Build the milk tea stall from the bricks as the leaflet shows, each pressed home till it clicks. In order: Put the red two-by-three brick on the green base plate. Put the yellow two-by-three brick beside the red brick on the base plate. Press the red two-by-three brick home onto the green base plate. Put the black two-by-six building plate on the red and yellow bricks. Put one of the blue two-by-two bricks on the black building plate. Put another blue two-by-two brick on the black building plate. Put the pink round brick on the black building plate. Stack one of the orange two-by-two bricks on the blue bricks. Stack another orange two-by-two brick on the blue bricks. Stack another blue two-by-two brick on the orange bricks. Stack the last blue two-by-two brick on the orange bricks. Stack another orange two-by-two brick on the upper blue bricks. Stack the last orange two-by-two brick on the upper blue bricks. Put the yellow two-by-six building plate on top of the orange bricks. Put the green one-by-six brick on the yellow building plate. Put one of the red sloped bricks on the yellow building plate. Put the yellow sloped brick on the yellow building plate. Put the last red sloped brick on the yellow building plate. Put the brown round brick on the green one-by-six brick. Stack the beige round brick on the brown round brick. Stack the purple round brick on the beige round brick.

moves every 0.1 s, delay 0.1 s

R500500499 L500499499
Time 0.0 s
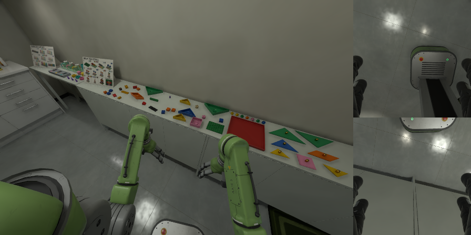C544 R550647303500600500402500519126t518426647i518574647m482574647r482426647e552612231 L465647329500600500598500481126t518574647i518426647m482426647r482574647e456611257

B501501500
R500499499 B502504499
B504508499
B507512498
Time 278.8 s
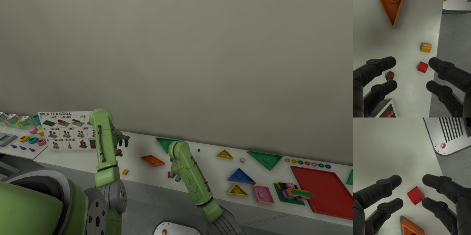C544 R505677316501600500444501417027t519479646i518522646m482521646r482479646e541631251 L423646339500600500481500402043t519529646i518471646m482471646r482529647e448609270

R501515499
hold
R501500499500500500500
R500500499
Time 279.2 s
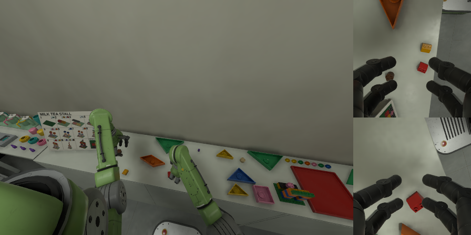C544 R505682316500600501443500418027t519479646i518522646m482521646r482479646e541634250 L422646339500600500481500402043t519529646i518471646m482471646r482529647e447609270

hold
hold
R501499499 B500504500
B500510500
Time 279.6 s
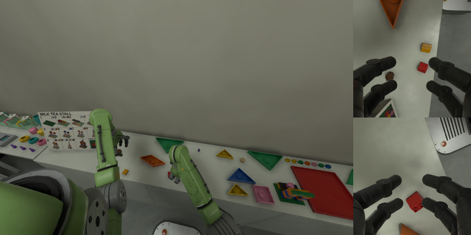C544 R505682316500600500443500418027t519479646i518522646m482521646r482479646e541634250 L422646339500600500481500402043t519529646i518471646m482471646r482529647e447609270

B500517500
B499524500
B499531500
B499537500
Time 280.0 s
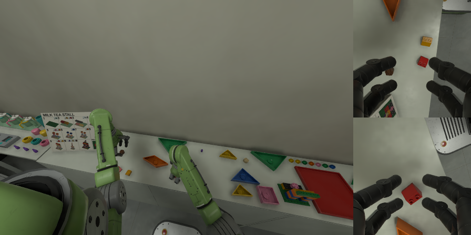C544 R504682317499600500443500418027t519479646i518522646m482521646r482479646e541634250 L422646339500600500481500402043t519529646i518471646m482471646r482529647e447609270

B500542500
B499547500
B499552500
B499556500
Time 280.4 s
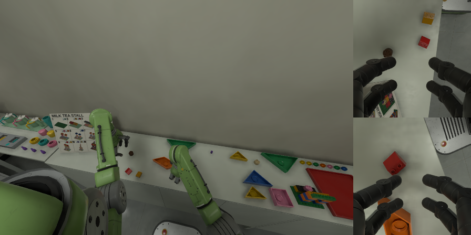C544 R504682316500600500443500418027t519479646i518522646m482521646r482479646e543634249 L422646339500600500481500402043t519529646i518471646m482471646r482529647e450609270

B499558500
B499560500
B499562500
B499562500
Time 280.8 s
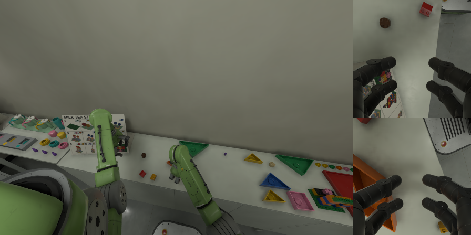C544 R505682317500600500443500418027t519479646i518522646m482521646r482479646e544634249 L422646339500600500481500402043t519529646i518471646m482471646r482529647e451609270

B499561500
B499561500
B499559500
B499556500
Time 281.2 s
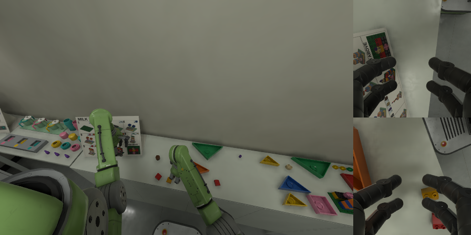C544 R505682316500600500443500418027t519479646i518522646m482521646r482479646e545634249 L422646339500600500481500402043t519529646i518471646m482471646r482529647e451609269

B499552501
B499547500
B499542500
B499537500
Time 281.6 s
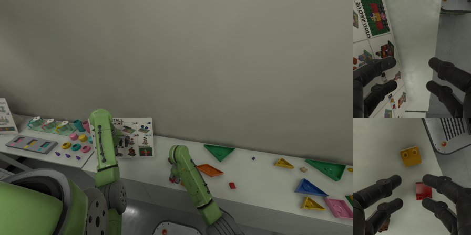C544 R506682316500600500443500418027t519479646i518522646m482521646r482479646e545634249 L423647339501600500481500402043t519529646i518471646m482471646r482529647e451609269

B499531500
B500524500
B500518500
B500510500
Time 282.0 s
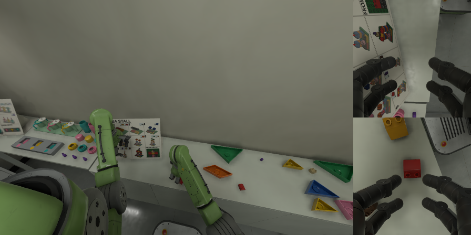C544 R506682316500600500443500418027t519479646i518522646m482521646r482479646e544634249 L423646339500600500481501402043t519529646i518471646m482471646r482529647e450609270

hold
hold
R505500499
R505501499500499500500
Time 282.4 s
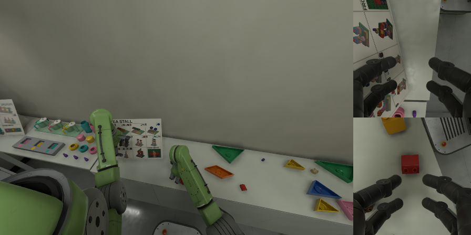C544 R505682316500600500443500418027t519479646i518522646m482521646r482479646e542634249 L423646339500600500481500402043t519529646i518471646m482471646r482529647e448609270

hold
hold
hold
R501500499
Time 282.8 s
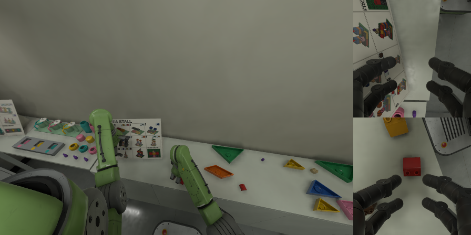C544 R506683317500600500444500417027t519479646i518522646m482521646r482479646e542634249 L422646339500600500481500402043t519529646i518471646m482471646r482529647e448609270

hold
R501504499500500501500
R499509500500499501500
R498511500
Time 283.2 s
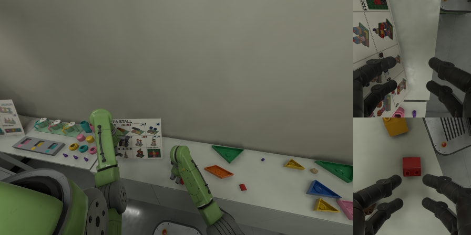C544 R506684317499600500444500417027t519479646i518522646m482521646r482479646e542635250 L422646339500600500481500402043t519529646i518471646m482471646r482529647e447609270

R498511500
R499509500
R500508499
R501507499
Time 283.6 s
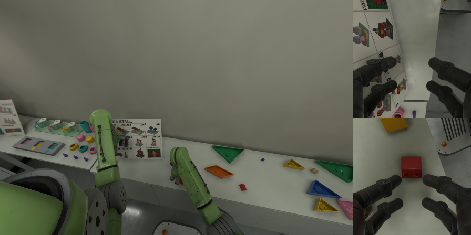C544 R505689317499600500445500417027t519479646i518522646m482521646r482479646e542636250 L422646339500600500481500402043t519529646i518471646m482471646r482529647e448609270

R501507499
R501505499
R501504499
hold
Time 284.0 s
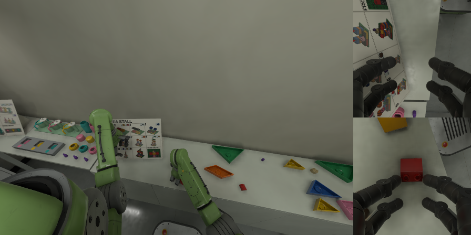C544 R505692317499600500445500417027t519479646i518522646m482521646r482479646e542637249 L422646339500600500481500402043t519529646i518471646m482471646r482529647e447609270

hold
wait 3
R502500498
hold
hold
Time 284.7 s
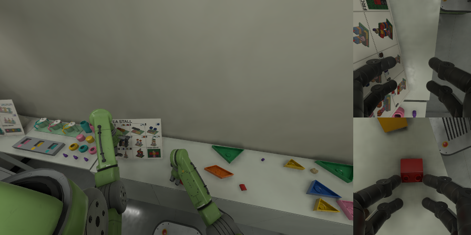C544 R505692317499600500445500417027t519479646i518522646m482521646r482479646e542637249 L422646339500600500481500402043t519529646i518471646m482471646r482529647e447609270

R501499499
hold
Rt500502500i500498500m500498500r500502500
Rt500504500i500496500m500496500r500504500
R500499499
Rt500504500i500496500m500496500r500504500
Rt500504500i500496500m500496500r500504500
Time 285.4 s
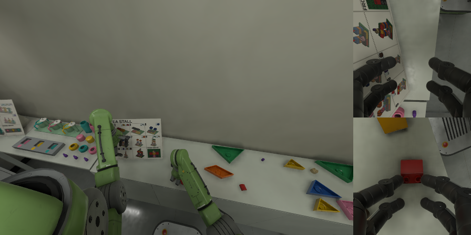C544 R505692317499600500445500417021t519482646i518519646m482519646r482482646e542637249 L422646339500600500481500402043t519529646i518471646m482471646r482529647e447609270

R501499499t500504500i500496500m500496500r500504500
Rt500499500i500501500m500496500r500504500
Ri500501500m500496500r500504500
Rm500496500r500504500
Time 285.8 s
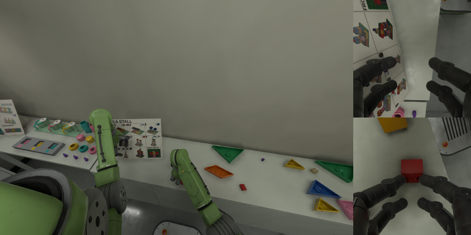C544 R505692317499600500445500417017t519484647i518517647m482514646r482486646e542637249 L422646339500600500481500402043t519529646i518471646m482471646r482529647e447609270

Rm500496500r500504500
Rm500496500r500504500
Rm500496500r500504500
Rm500496500r500504500
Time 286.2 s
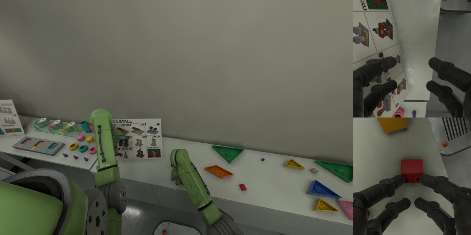C544 R505692317499600500445500417020t519483646i518518647m482510646r482490646e542637249 L422646339500600500481500402043t519529646i518471646m482471646r482529647e447609270

Rm500496500r500504500
Rt500505498i500492497m500493497r500506497
R501497499t500507498i500489497m500492496r500508496
R501494499i500491497
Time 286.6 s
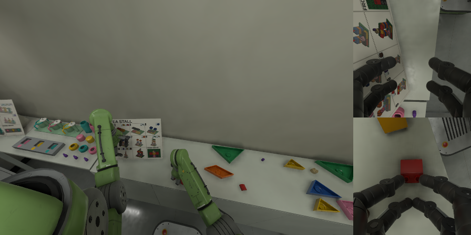C544 R505692317499600500445500417015t519485646i518516646m482506646r482494646e542637249 L422646339500600500481500402043t519529646i518471646m482471646r482529647e447609270

R501489499i500494498m500492496
R500484498t500503499i500496499m500490496r500510496
R500480499t500498502i500504503m500500501r500500501
R501478499t500500502i500502503m500498501r500502501
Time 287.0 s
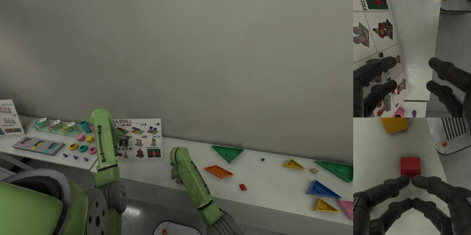C544 R505686317499600500445500417001t519490644i518507643m482506646r482494646e542636249 L422646339500600500481500402043t519529646i518471646m482471646r482529647e447609270

R501481499t500500502i500501502
R501486499t500503501i500497501
R501493499t500504500i500496500
Rt500505500i500496500
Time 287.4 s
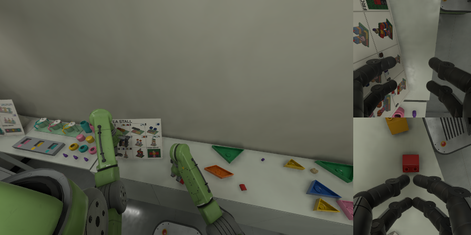C544 R505679317499600500445500417002t519491647i518509646m482507648r482493648e541634250 L422646339500600500481500402043t519529646i518471646m482471646r482529647e447609270

Rt500503499i500496499m500493497r500508497
Rt500513493i500481490m500478488r500523488
Rt500517490i500475485m500472483r500528483
R501504499t500509494i500485491m500482489r500518489
R502509500t500495499i500502498m500501497r500498497
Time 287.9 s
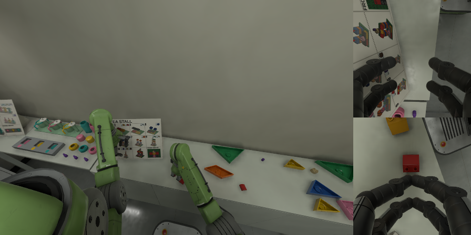C544 R505679317499600500445500417000t519495645i518505645m482505647r482495647e541633250 L422646339500600500481500402043t519529646i518471646m482471646r482529647e447609270

R502509500500501500500t500485501i500515501m500514500r500485500
R502506500t500485502i500517502m500516501r500484501
Rm500514501
Ri500507501
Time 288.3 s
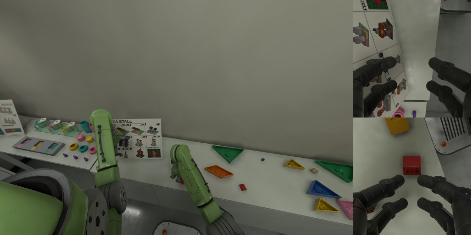C544 R506683317499600500444500417021t519481646i518517646m482517647r482483647e541634250 L422646339500600500481500402043t519529646i518471646m482471646r482529647e447609270

Rr500497500
Rm500501500
R501501499
R500509499
R499516499
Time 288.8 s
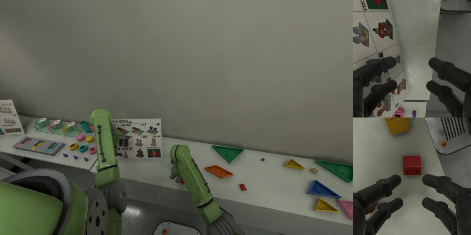C544 R506683317499600500444500417027t519478647i518521647m482522646r482479647e542635250 L422646339500600500481500402043t519529646i518471646m482471646r482529647e447609270

R499515499
R500510499
R501508498
R501507499
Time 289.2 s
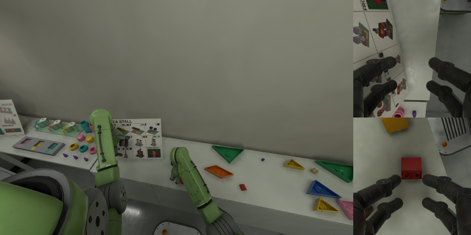C544 R505689317500600500444500417027t519478647i518521647m482522646r482478647e542636250 L422646339500600500481500402043t519529646i518471646m482471646r482529647e447609270

R501505499
R501503499
hold
hold
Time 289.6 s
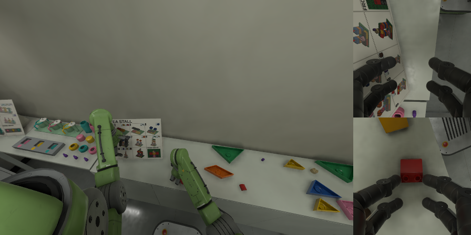C544 R505692317499600500444500417027t519478647i518521647m482522646r482478647e542637250 L422646339500600500481500402043t519529646i518471646m482471646r482529647e447609270

hold
Rt500506500i500495500m500496500r500505500
hold
Rt500506500i500495500m500496500r500505500
R500500499t500506500i500495500m500495500r500506500
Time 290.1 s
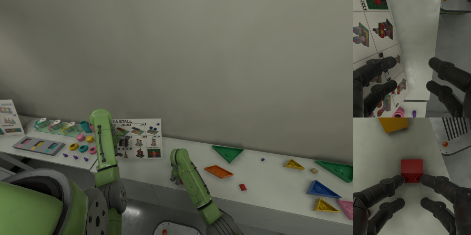C544 R505692317499600500444500417019t519483647i518518647m482519646r482482647e542637250 L422646339500600500481500402043t519529646i518471646m482471646r482529647e447609270

Rt500501499i500499500r500506500
Rm500496500r500506500
Rt500500499i500500499m500495500r500506499
R501500499r500506500
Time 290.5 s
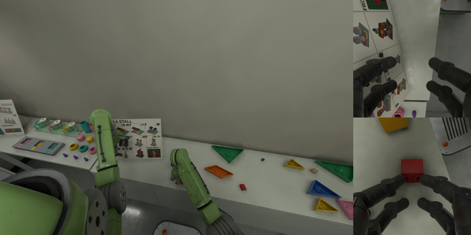C544 R505692318500600500444500417018t519484647i518518647m482514646r482488647e542637250 L422646339500600500481500402043t519529646i518471646m482471646r482529647e447609270

Rm500495500r500505500
Rm500495500r500505500
Rm500495500
Rm500495500
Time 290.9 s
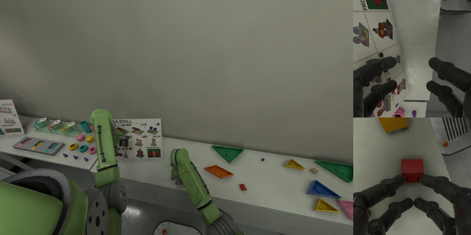C544 R505692318500600500444500417018t519484647i518518646m482509647r482494647e542637250 L422646339500600500481500402043t519529646i518471646m482471646r482529647e447609270

Rt500505498i500493498m500493497r500507497
Rt500506498i500491498m500492496r500509496
Rt500506498m500492496r500510496
Ri500493498r500509496
Rt500504499i500493497m500491496r500510495
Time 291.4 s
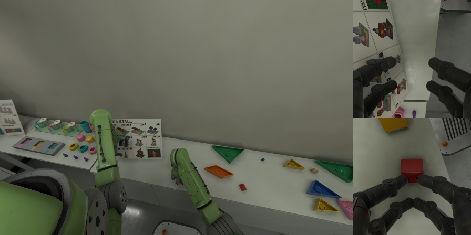C544 R505692318499600500444500417010t519488645i518514646m482507646r482495647e542637250 L422646339500600500481500402043t519529646i518471646m482471646r482529647e447609270

Ri500492496m500490495r500512494
R501499499t500505498i500490496m500488494r500513494
R501497499t500506498i500489496m500487494r500514494
R501492499t500507497i500488495m500486493r500515492
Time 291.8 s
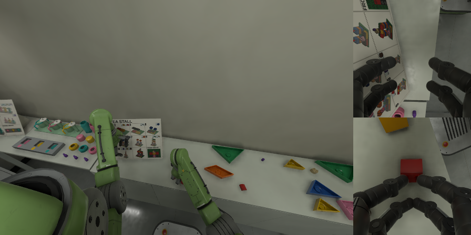C544 R505691317500600500444500417010t519488645i518514645m482507646r482496646e542637250 L422646339500600500481500402043t519529646i518471646m482471646r482529647e447609270

R501486499t500509496i500487494m500485492r500516491
R500482498t500510496i500486494m500483492r500517491
R501479498t500511495i500485493m500482491r500518490
R501479499i500483493m500481490r500519489
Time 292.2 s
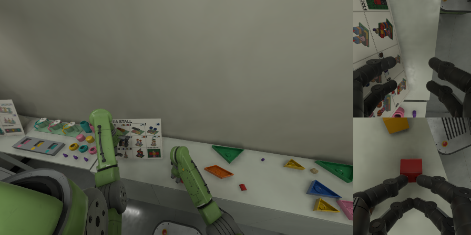C544 R505685317499600500444500417010t519488646i518514645m482507646r482496646e542636250 L422646339500600500481500402043t519529646i518471646m482471646r482529647e447609270

R501483499t500512494i500482492m500480489r500521488
R500489499t500513493i500481491m500478488
Rt500514493i500480490m500477487r500523486
Rt500515493i500479490m500476487r500524486
